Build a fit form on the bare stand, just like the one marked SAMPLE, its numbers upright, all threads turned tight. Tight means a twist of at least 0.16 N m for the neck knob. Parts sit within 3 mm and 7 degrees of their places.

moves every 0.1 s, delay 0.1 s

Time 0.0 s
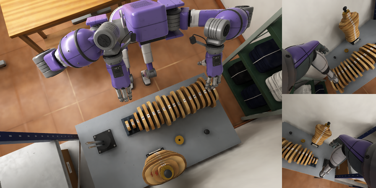C576 R487670300500600500527500404096t515488623i521606624m504606625r487607622e415659317 L573688317500600500473500596096t515512623i521394624m504394625r487393622e616678384

hold
Rm500498500
Ri498500500m500481499r500489501
Ri496500500m500456485r500458494
Ri495500500m502445462r502437467
Rm502460457r503450448
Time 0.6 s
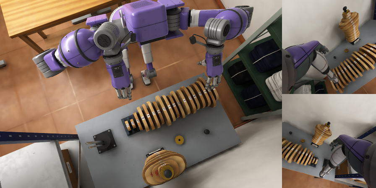C576 R487670300500600500527500404086t515488623i518605624m504571617r487576620e415659317 L573688317500600500473500596096t515512623i521394624m504394625r487393622e616678384

Ri498500500m502483470r502479458
Rr501497480
Rm500499494r500499493
Rm500500495r500500495
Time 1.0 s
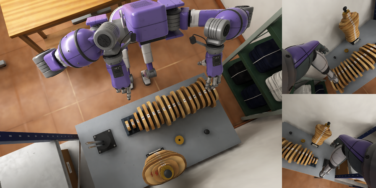C576 R487670300500600500527500404072t515488623i515605624m506543579r490540571e415659317 L573688317500600500473500596096t515512623i521394624m504394625r487393622e616678384

R500498500e502501497 L500498500
R500492501e506500492 L500492501e500501492
R500484501e508495490 L500484501e500498487
R500477501499500500500e509489491 L500478500500500500500e499492487
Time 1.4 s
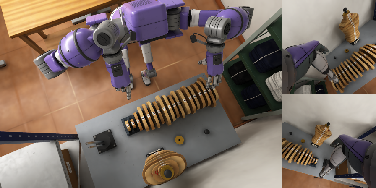C576 R487668300500600500527500404072t515488623i515605624m506544574r490540566e416659315 L573686318500600500473500596096t515512623i521394624m504394625r487393622e616677383

R500472501e509484494 L500471500499500500500e497486487
R500472501e507480498 L499471501e496485488
R499474501e503478501 L500474501e497483492
R499476500e500478503 L500477501e497482496
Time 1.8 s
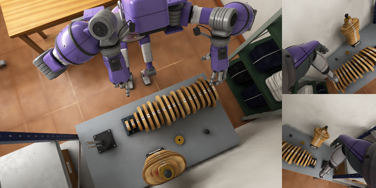C576 R487656300500600499527499404072t515488623i515606624m506544574r490540566e420653313 L573674318500600499473501596096t515512623i521394624m504394625r487393622e615673378

R500477500e500479503 L500477500e497482497
R501479501e500480503 L500478500e497483497
R500480501e500481502 L500480500e497484497
R500479500e500480503 L500479500e497483498
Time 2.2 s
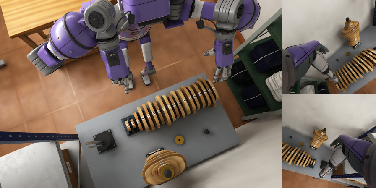C576 R487647301500600499527499404072t515488623i515606624m506544574r490540566e420644314 L573665318500600499473501596096t515512623i521394624m504394625r487393622e614665376

R500479499e500481503 L500480500e496483499
R500484498e500484502 L500485499e496487499
R501490498e498487502 L500490498e497491500
R501499497501500500500 L500499497501500500500e498499498
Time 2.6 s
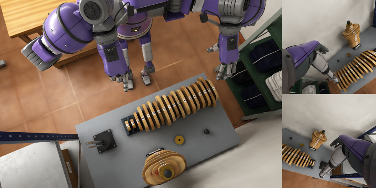C576 R487640300500600499527499404072t515488623i515606624m506544574r490540566e420636315 L573658318500600499473501596096t515512623i521394624m504394625r487393622e612659376

Le498502496
hold
R500496501 L500496501
hold
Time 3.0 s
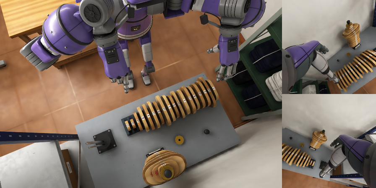C576 R487640299500600500527500404072t515488623i515606624m506544574r490540566e420635315 L573658317500600500473500596096t515512623i521394624m504394625r487393622e612659375

hold
B500503500
B499509501
B498517502
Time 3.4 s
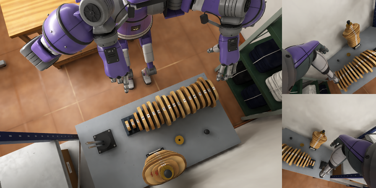C576 R488640300500600500527500404072t515488623i515606624m506544574r490540566e420635315 L574657317500600500473500596096t515512623i521394624m504394625r487393622e612659375

B496523502
B496528503
B495533503
B495536504
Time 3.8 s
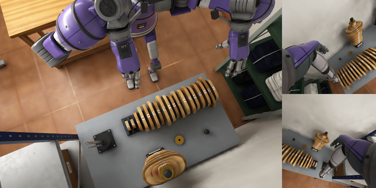C576 R498640304500600500528500404072t515488623i515606624m506544574r490540566e428635318 L584657322500600500472500596096t515512623i521394624m504394625r487393622e620659379

B495536503
B495535503
B495533503
B496531503
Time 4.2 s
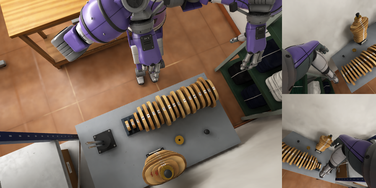C576 R513640310500600500529500404072t515488623i515606624m506544574r490540566e443635324 L599657329500600500471500596096t515512623i521394624m504394625r487393622e634659387

B497527503
B497522502
B498515502
B499508501
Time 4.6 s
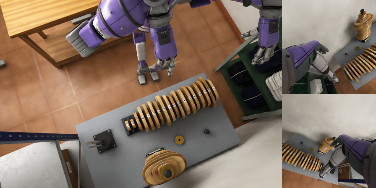C576 R524640315500600500529500404072t515488623i515606624m506544574r490540566e454635328 L609658334500600500471500596096t515512623i521394624m504394625r487393622e645659392

hold
hold
hold
hold
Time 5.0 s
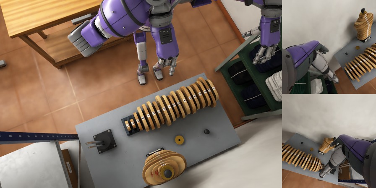C576 R524640315500600500530500404072t515488623i515606624m506544574r490540566e456635329 L610657335500600500470500596096t515512623i521394624m504394625r487393622e647659393

hold
hold
hold
R504508501499503498500t500503501i500498501e496500502 L506508504e506502515
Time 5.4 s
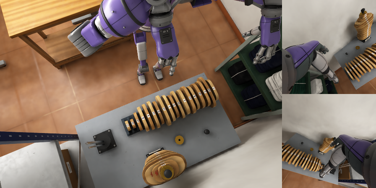C576 R524640315500600500530500404072t515488623i515606624m506544574r490540566e456635329 L610657335500600500470500596096t515512623i521394624m504394625r487393622e647659393

R509516502498506495500t500508502i500492502e492499504 L514518509e512504531
R515525504497509492500t500511501i500488501e490498506 L523528515e515508546
R518532505496512490500t500512500i500489500e490497506 L528534518e514513554
R520538504496513489500t500510500i500493499e495497504 L531539520
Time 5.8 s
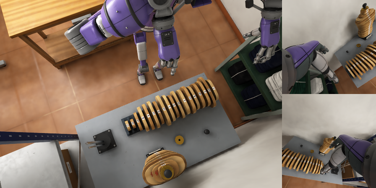C576 R529648316508600497520495402056t515498625i515594626m506544574r490540566e454635330 L616666339500600500470500596096t515512623i521394624m504394625r487393622e650660404

R520538504496513488500t500511500i500492500 L531539520
R520540504497514488500t500513500i500488500 L532541520
R521538505496514488500t500511500i500489500 L531539519
R522539505496514488500t500510500i500490500e523504489 L532541520
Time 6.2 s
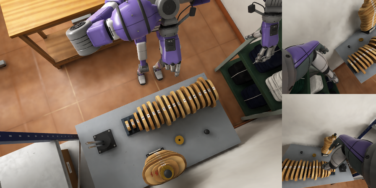C576 R538663317523597488499488401036t515512625i515581626m506544574r490540566e455635330 L629682347500600500471500596096t515512623i521394624m504394625r487393622e653666429

R522539505496514488500t500509500i500488500e527498492 L532541521
R522538505496514488500t500509500i500489500e532495493 L532540521
R522539505496515488500t500508500i500494500e539492494 L532540521
R522539505496515488500t500504500i500497500e545490496 L531539519
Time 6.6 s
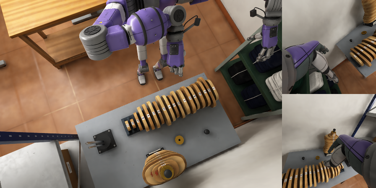C576 R547679319535591477477484404018t515523625i516568626m506543574r490540566e465635326 L642699356500600500471500596096t515512623i521394624m504394625r487393622e648664451

R522540505496514488500t500502499i500496499e550490499 L530538518
R522539505496514489500t500501500i500499500e555493501 L524531515
R521540505496514489500i499500500e560500503 L517522511
R521537505496514488500e557513501 L509510506
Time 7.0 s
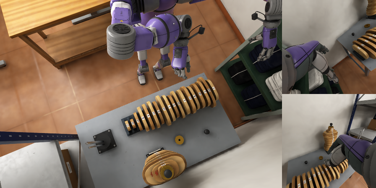C576 R557695321543583464456485412014t515526624i516566626m506543574r490540566e486632325 L653713363500600500471500596096t515512623i521394624m504394625r487393622e643661461

R520537504496513489500e553526499
R516530503497511491500 L500500500
R511520503498508494500
R506511502499504496500
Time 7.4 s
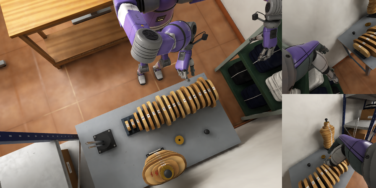C576 R564709322547574453440488421014t515526625i515567626m506543574r490540566e507640326 L655715364500600500470500596096t515512623i521394624m504394625r487393622e642661462

hold
R500500500500500500500
hold
hold
R502500501501501498500
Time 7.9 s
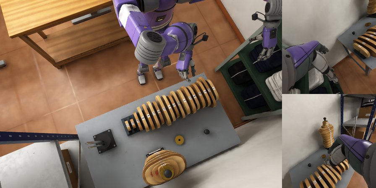C576 R565710322548573451438489423014t515526625i515567626m506543574r490540566e511643326 L654715364500600500470500596096t515512623i521394624m504394625r487393622e642661462

R505503503504503493500
R511506505509506487500
R516508507514510480500
R520509508519515473500
